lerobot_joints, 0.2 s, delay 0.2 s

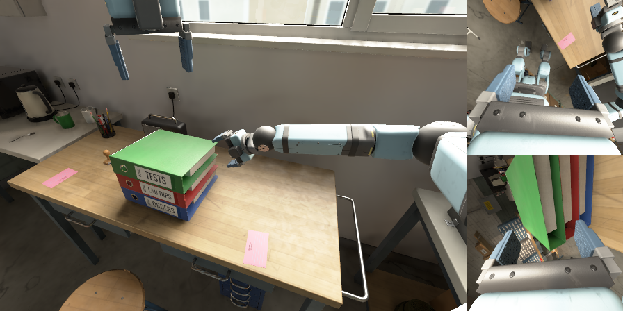R joints 69 55 -85 101 56 -26 -64, 689 -262 269, 67 49 -56, -46 -31 -83, 94. L joints 112 5 -82 79 -70 103 -102, 536 -78 607, 0 0 -100, 0 -100 0, 94. Torso joints 491. Camera 145 -37 695, 72 -34 -60, -43 -90 0
{"right_j1.pos": 69.3, "right_j2.pos": 55.4, "right_j3.pos": -85.4, "right_j4.pos": 101.4, "right_j5.pos": 55.6, "right_j6.pos": -25.9, "right_j7.pos": -64.2, "right_grip.pos": 100, "left_j1.pos": 111.6, "left_j2.pos": 4.6, "left_j3.pos": -82.1, "left_j4.pos": 79.1, "left_j5.pos": -70.2, "left_j6.pos": 102.9, "left_j7.pos": -101.6, "left_grip.pos": 100, "t1.pos": 490.9}

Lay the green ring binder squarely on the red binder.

{"right_j1.pos": 71.0, "right_j2.pos": 58.1, "right_j3.pos": -85.1, "right_j4.pos": 104.5, "right_j5.pos": 58.0, "right_j6.pos": -27.3, "right_j7.pos": -65.2, "right_grip.pos": 100, "left_j1.pos": 111.6, "left_j2.pos": 4.6, "left_j3.pos": -82.1, "left_j4.pos": 79.1, "left_j5.pos": -70.2, "left_j6.pos": 102.9, "left_j7.pos": -101.7, "left_grip.pos": 100, "t1.pos": 490.9}
